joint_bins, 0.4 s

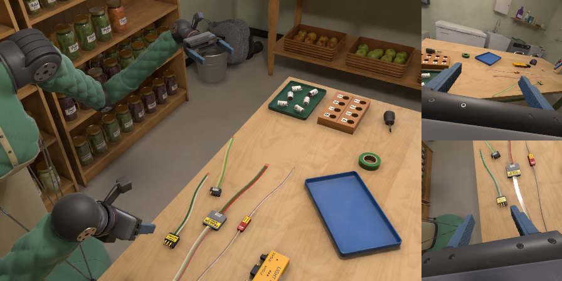R joints 55 18 -48 108 -97 90 -28, 673 128 143, -14 62 -77, 98 22 0, 70. L joints -30 29 74 128 -78 59 -31, 381 718 220, 98 -18 -7, -18 -98 4, 110. Torso joints 567. Camera 1231 -161 874, -55 53 -64, 73 69 -5

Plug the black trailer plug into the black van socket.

149 109 97 110 105 155 138 134 128 128 128 128 128 128 128 255 129
